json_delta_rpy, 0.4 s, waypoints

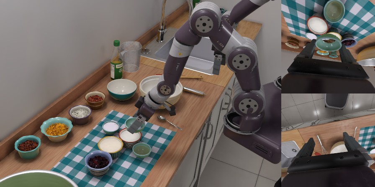R 352 -98 247, 0 -1 -100, -31 95 -1, 94. L 390 394 157, 41 27 -87, -53 85 1, 77. Camera -346 1138 981, 58 -60 -55, -70 -71 5

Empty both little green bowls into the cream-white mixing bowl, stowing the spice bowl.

{"right": {"position": {"x": -0.1, "y": 0.2, "z": 0.1}, "rotation": {"roll": 0.1, "pitch": 0.0, "yaw": 0.0}}, "left": {"position": {"x": 47.5, "y": -89.7, "z": 14.1}, "rotation": {"roll": 0.0, "pitch": 0.0, "yaw": -15.0}, "grip": 0.74}}
